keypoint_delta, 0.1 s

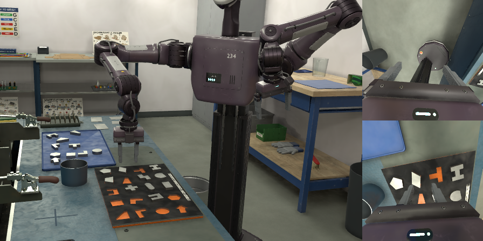R -176 557 1493, 0 100 -1, 98 0 21, 46. L 349 340 1468, 17 96 21, -91 23 -34, 110. Base. Camera 621, 1 26 97, 100 -4 0

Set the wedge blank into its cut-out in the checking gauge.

R471501544494499506505500499 L500500500500500501500500501 B500500500
